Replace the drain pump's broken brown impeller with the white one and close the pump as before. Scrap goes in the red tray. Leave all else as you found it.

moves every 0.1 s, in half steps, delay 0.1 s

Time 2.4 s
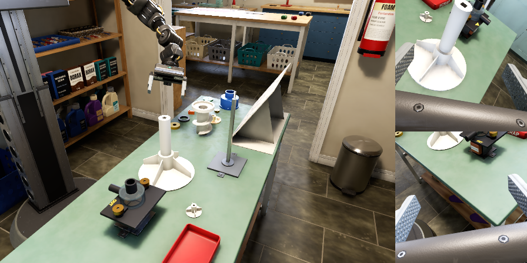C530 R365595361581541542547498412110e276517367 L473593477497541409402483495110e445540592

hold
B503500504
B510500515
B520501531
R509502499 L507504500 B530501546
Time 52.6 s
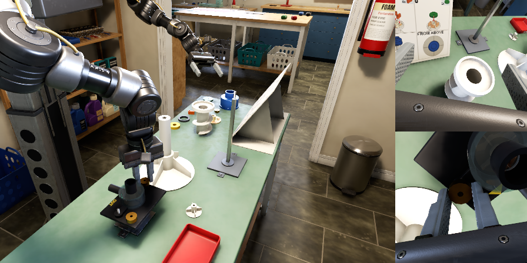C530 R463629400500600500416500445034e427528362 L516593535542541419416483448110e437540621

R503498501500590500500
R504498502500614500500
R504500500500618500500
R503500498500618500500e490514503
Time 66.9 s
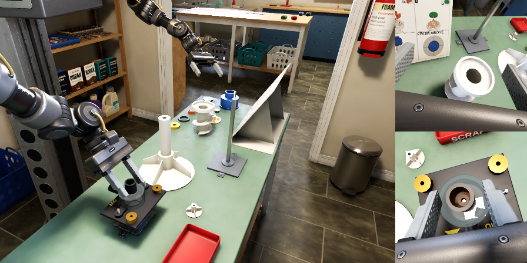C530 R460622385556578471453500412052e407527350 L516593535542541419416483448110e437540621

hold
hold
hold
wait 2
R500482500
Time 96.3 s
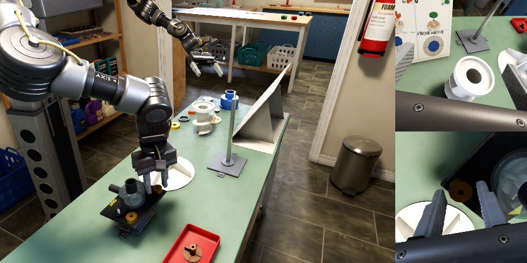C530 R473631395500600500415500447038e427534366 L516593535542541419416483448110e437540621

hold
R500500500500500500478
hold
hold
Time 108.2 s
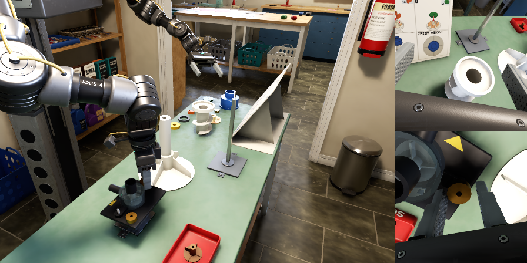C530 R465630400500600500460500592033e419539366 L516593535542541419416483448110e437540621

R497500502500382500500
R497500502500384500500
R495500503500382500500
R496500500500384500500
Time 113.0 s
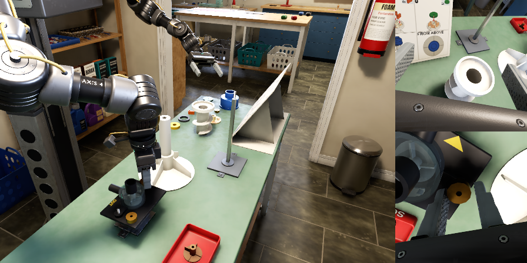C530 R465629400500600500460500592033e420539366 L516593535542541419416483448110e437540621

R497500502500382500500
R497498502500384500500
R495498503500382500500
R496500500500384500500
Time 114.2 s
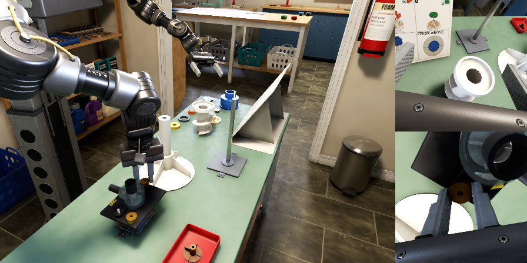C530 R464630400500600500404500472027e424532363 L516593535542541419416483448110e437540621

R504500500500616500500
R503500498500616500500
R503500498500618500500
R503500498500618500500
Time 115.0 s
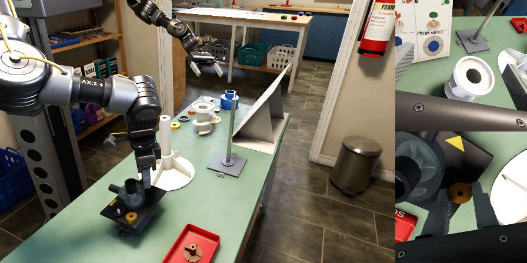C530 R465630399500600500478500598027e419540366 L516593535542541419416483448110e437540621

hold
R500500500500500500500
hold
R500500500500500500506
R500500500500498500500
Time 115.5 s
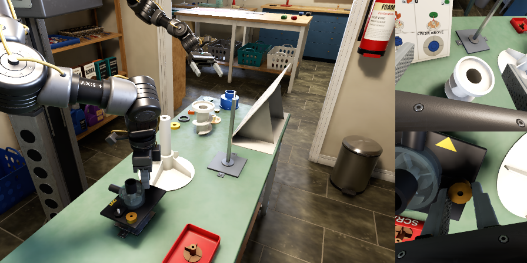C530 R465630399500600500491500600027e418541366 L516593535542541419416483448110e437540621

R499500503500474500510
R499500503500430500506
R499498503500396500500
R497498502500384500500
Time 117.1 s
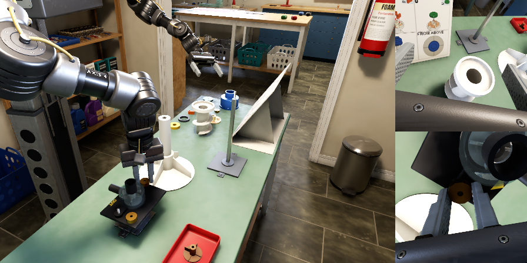C530 R464630400500600500404500471027e424532363 L516593535542541419416483448110e437540621

R504500500500618500500
R504500500500618500500
R503500498500618500500e490514506
R503500498500618500500
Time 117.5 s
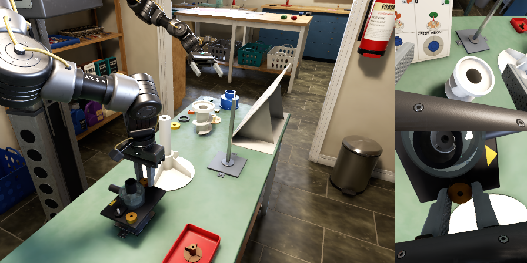C530 R465630400500600500414500552027e421536365 L516593535542541419416483448110e437540621

R502500496500616500500
R501500497500618500500
R501500497500592500506
R500500500500548500500
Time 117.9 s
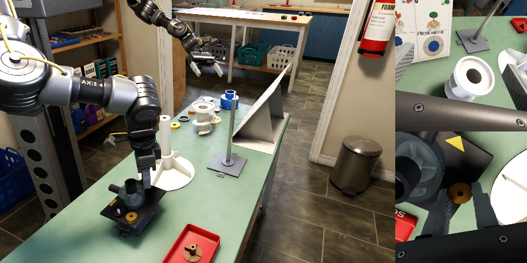C530 R465630399500600500479500598027e419540366 L516593535542541419416483448110e437540621

R498500501500488500510
R499500503500432500506
R499498503500396500500
R499498503500384500500
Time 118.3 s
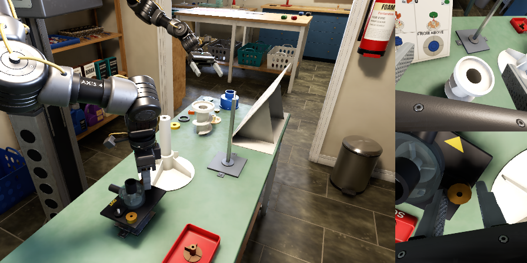C530 R465630400500600500461500592037e419540366 L516593535542541419416483448110e437540621

R497500502500382500500
R495500503500382500500e515476491
R495500503500384500500
R496500500500382500500
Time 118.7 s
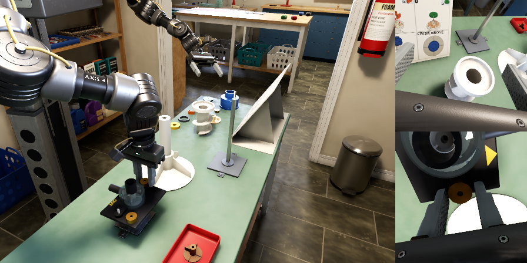C530 R464630400500600500406500533033e422536365 L516593535542541419416483448110e437540621

R497500499500382500500
R497498499500384500500
R496500498500410500497
R497500499500454500500
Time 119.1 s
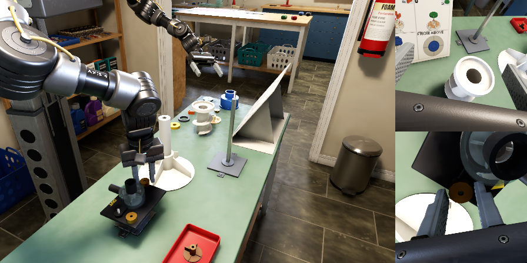C530 R464630400500600499411500454033e424532363 L516593535542541419416483448110e437540621

R498500501500512500483
R504498502500568500500
R504498502500604500500
R504498500500616500500
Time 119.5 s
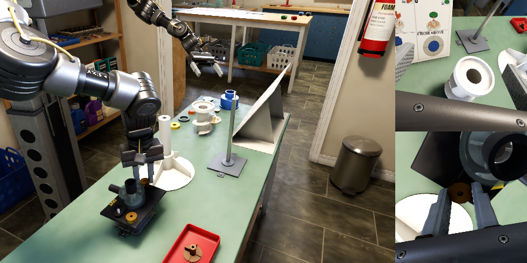C530 R464630400500600499404500471026e424532363 L516593534542541419416483448110e437540621

R504498500500618500500e490514503
R504498500500616500500
R503498498500618500500
R503498498499618498500
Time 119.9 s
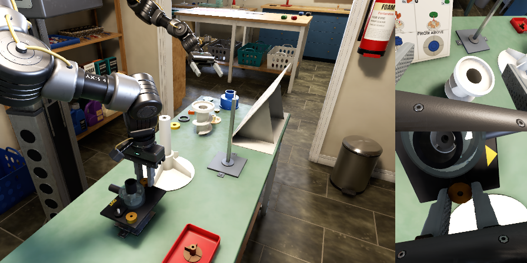C530 R465630400499600500414500551026e422536364 L516593535542541419416483448110e437540621

R502498496499616498500
R501498497500616500500
R501498497500590500506
R500498500500546500500
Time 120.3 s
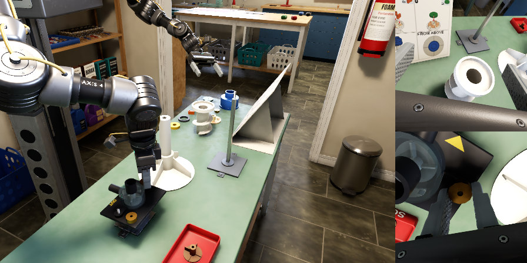C530 R465630399499600500479500598026e419540366 L516593535542541419416483448110e437540621

R498498501500488500510
R499498503500432500507
R498500504500396500500
R498500504500384500500
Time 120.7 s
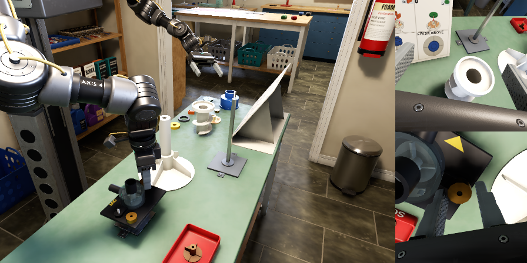C530 R465630400500600500460500592033e419540366 L516593535542541419416483448110e437540621

R497502502500384500500e514476489
R497500502500382500500
R497500502500382500500
R496500500500382500500
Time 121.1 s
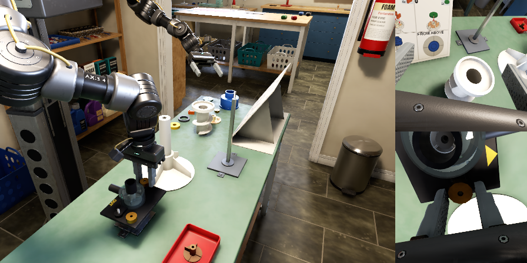C530 R465630400500600500406500533033e422536364 L516593535542541419416483448110e437540621

R495498499500384500500
R497498499500384500500
R497500499500410500496
R499500498500452500500
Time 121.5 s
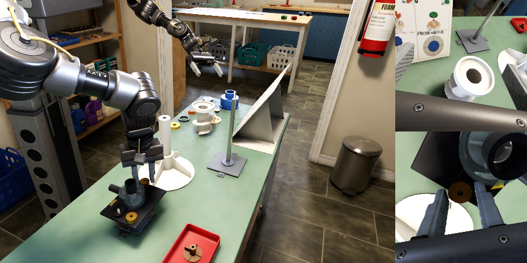C530 R464630400500600499411500454033e424532363 L516593535542541419416483448110e437540621

R498500501500508500483
R501500502500558500500
R504500502500588500500
R504500502500600500500
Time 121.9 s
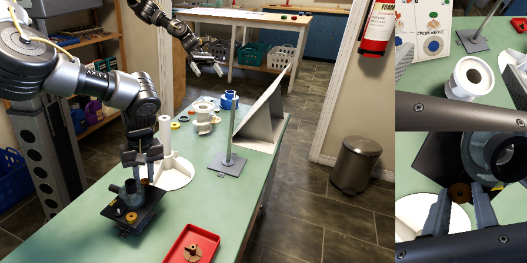C530 R464630400500600499406500467026e424532363 L516593535542541419416483448110e437540621

R503500501502600499500e493512504
R503500501502600499500
R503500501500600500500
R503500498500600500500
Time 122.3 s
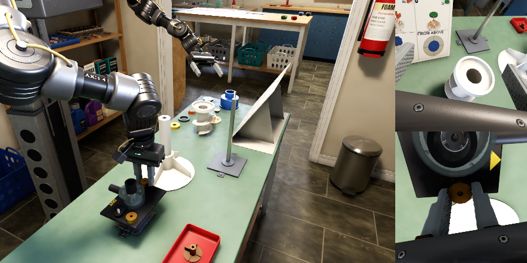C530 R465630400500600500407500536026e422535364 L516593535542541419416483448110e437540621

R503500498500602500500
R502500496500604500500
R502500499500582500500
R499500498500544500500
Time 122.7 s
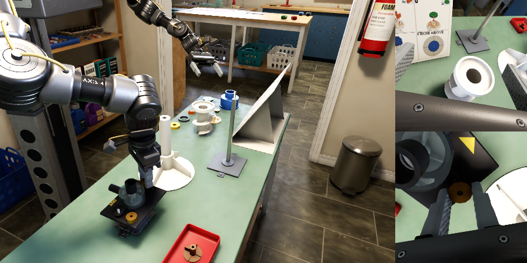C530 R465630400500600500451500587027e420539366 L516593535542541419416483448110e437540621

hold
hold
R500500500500518500500
R499500498500536500500
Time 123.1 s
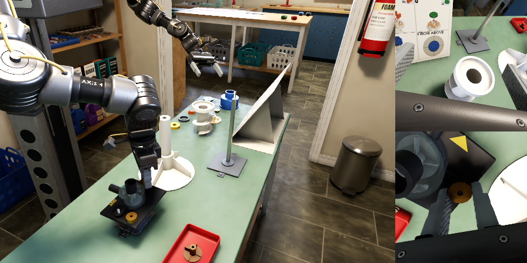C530 R465630400500600500461500592027e419539366 L516593535542541419416483448110e437540621

R500500500500544500500
R500500500500542500510
R500500500500528500506
hold
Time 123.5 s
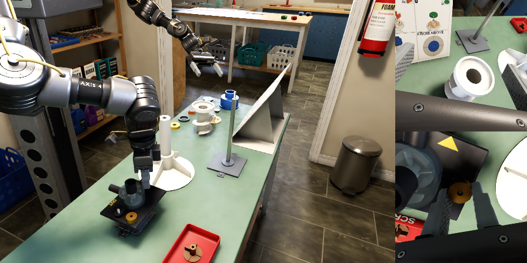C530 R465630399500600500489500599034e418541366 L516593535542541419416483448110e437540621

hold
hold
hold
R500484500500494500500e510482489
R500464500500488500500e518466480
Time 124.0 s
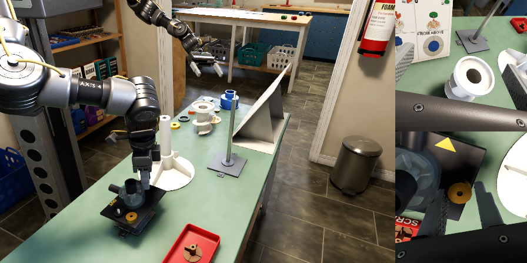C530 R465630399500600500491500600033e418541367 L516593535542541419416483448110e437540621

R501450497500476500500e521454473
R500448496500466500500e520452474
R498446489500462500500e519446473
R497446488500460500500e517446474
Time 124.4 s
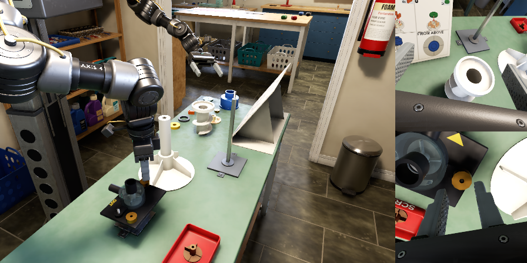C530 R465620399500600500472500596033e422533362 L516593535542541419416483448110e437540621

R496448481501460502500e512446474
R497450476501460502500e507444473
R498454469500462500500e501444471
R495460464500462500503e497446472
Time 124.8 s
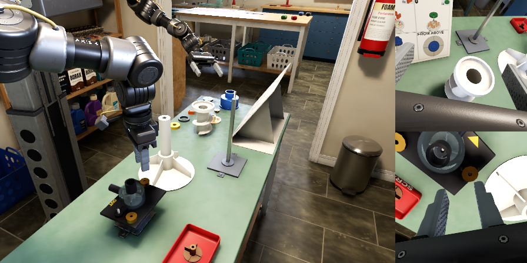C530 R465609395500600500446500584033e424522356 L516593535542541419416483448110e437540621

R493470457500462500500e491452473
R495478452500460500500e486454473
R493492449500462500500e482466478
R493502446500462500500
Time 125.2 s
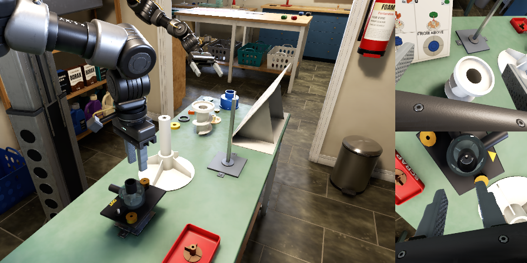C530 R464604385500600500425500566036e422511350 L516593535542541419416483448110e437540621

R493514449500462500500
R492524451500460500500
R493532457500460500500
R495538461500460500500
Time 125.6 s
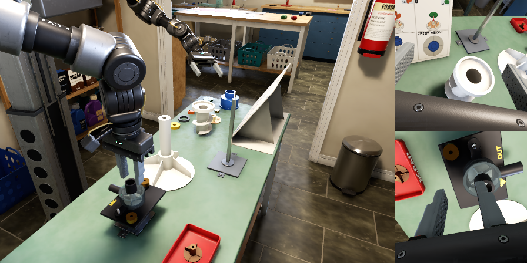C530 R462607375500600500410500543036e417509347 L516593535542541419416483448110e437540621

R495544468500462500500
R496548474500462500500
R498550480499460498500
R499550487499460498500
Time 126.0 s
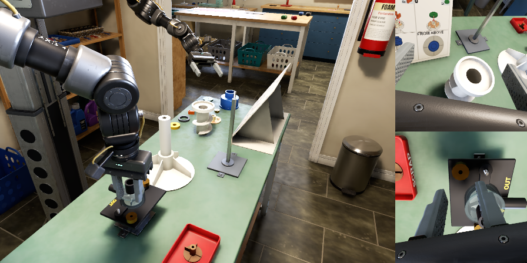C530 R461616369500600500402500517036e416511347 L516593535542541419416483448110e437540621

R498544492500466500500
R500536496500474500500
R499522498
R500508500499494498500
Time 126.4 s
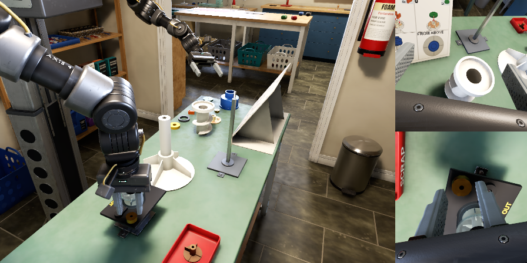C530 R461625367500600500400500495036e418515349 L516593535542541419416483448110e437540621

hold
hold
hold
R500508500
R502518499
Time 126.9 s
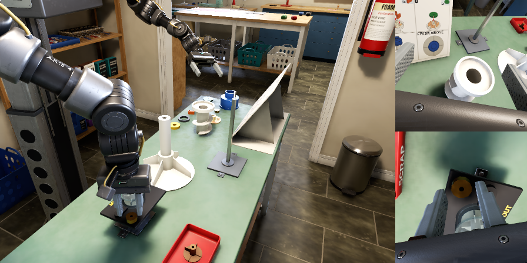C530 R461625367500600500400500494036e418516350 L516593535542541419416483448110e437540621

R500524500
R500524500
R500520500
R500516500
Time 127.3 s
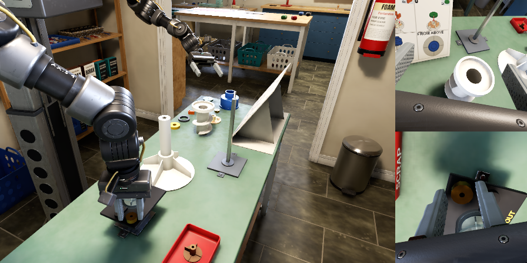C530 R461630367500600500400500494036e418518351 L516593535542541419416483448110e437540621

hold
hold
hold
R500500500500500500480
hold
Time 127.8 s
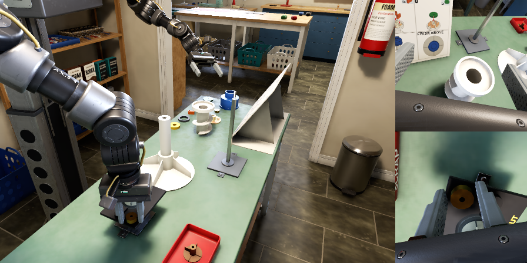C530 R461632367500600500400500494036e419520352 L516593535542541419416483448110e437540621

hold
hold
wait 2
R498484501500498500500
R495466503500496500500
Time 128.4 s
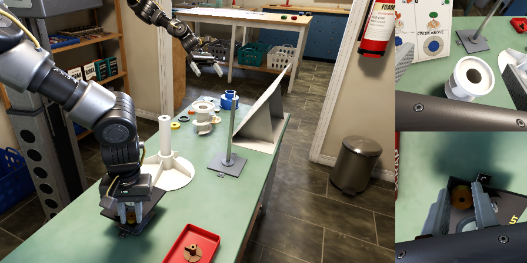C530 R461632367500600500400500494027e419520352 L516593535542541419416483448110e437540621

R485452506500492500500
R470452513500488500500
R461472521500486500500
R459496522500488500500e484490489
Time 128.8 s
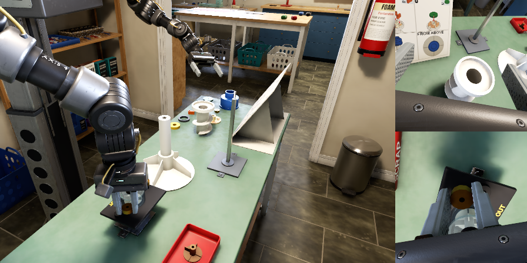C530 R458624369501600500401501488027e415515348 L516593535542541419416483448110e437540621

R471512515501492502500
R485514506
hold
R498504501
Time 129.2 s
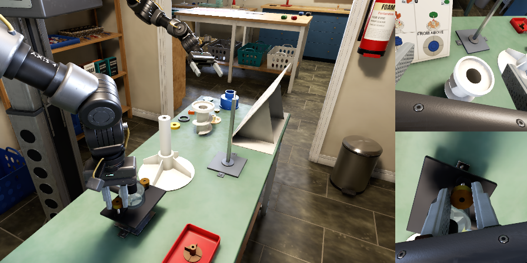C530 R452624372500600500402500482027e413514347 L516593535542541419416483448110e437540621

hold
hold
hold
R500502500
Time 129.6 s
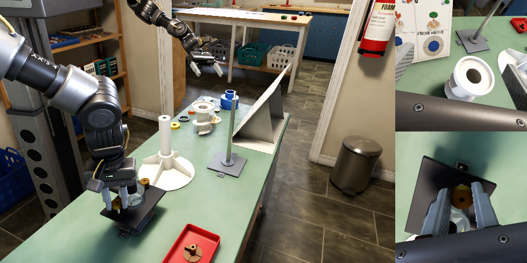C530 R452625372500600500402500482027e413514347 L516593535542541419416483448110e437540621

R500504500
R500506500
R498508501
R498512501
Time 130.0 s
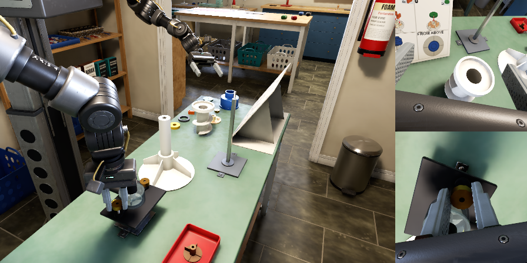C530 R452626372500600500402500483027e413515347 L516593535542541419416483448110e437540621

R500514500
R500514500
R500512500
hold
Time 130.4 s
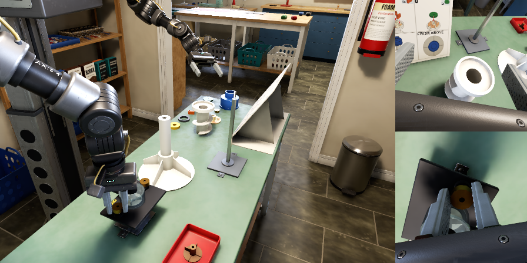C530 R452629372500600500402500482027e414516348 L516593535542541419416483448110e437540621

R500502500
hold
hold
R498502501500546500500
R497502502500592500500
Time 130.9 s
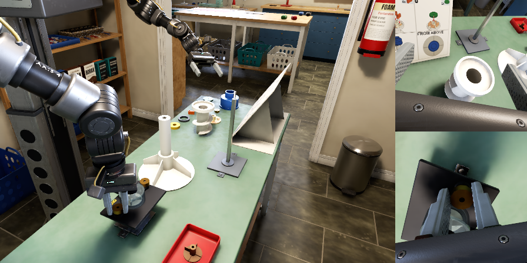C530 R452629372500600500402500482027e414517348 L516593535542541419416483448110e437540621

R497502502500616500500
R497502502500618500500
R497502502500618500500e489512502
R498502504500618500500
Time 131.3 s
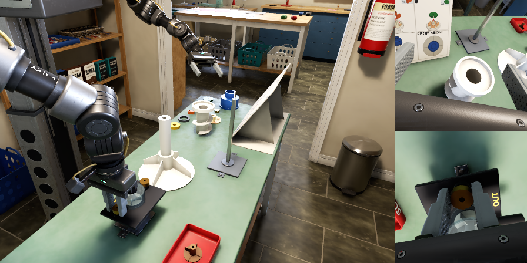C530 R451629372500600500414500551027e410520348 L516593535542541419416483448110e437540621

R498502504500618500500
R499502505500610500506
R499500503500572500500
R501500502500520500510
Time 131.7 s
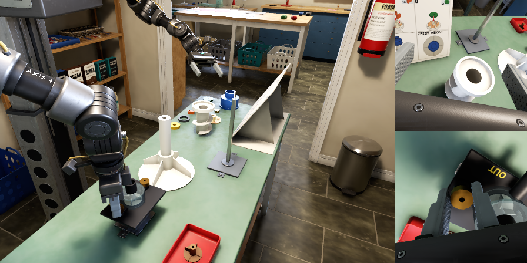C530 R451629373500600500477500597027e408522349 L516593535542541419416483448110e437540621

R502500499500458500506
R501500502500412500500
R501498497500388500500e517482497
R502498496500384500500
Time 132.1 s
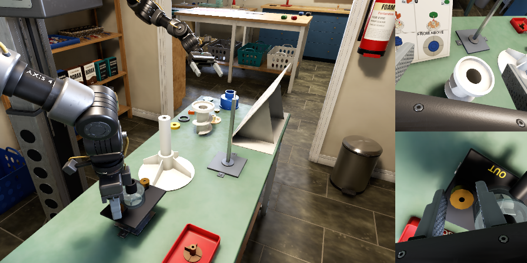C530 R451629373500600500460500592033e408522349 L516593535542541419416483448110e437540621

R504498495500384500500
R503500498500384500500
R504500500500382500500
R504500500500382500500e522482501
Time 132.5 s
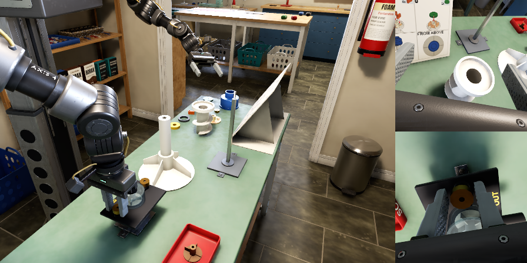C530 R451629372500600500406500534033e411519348 L516593535542541419416483448110e437540621

R504500500500382500500
R504498502500390500497
R503500501500428500500
R500500500500480500483
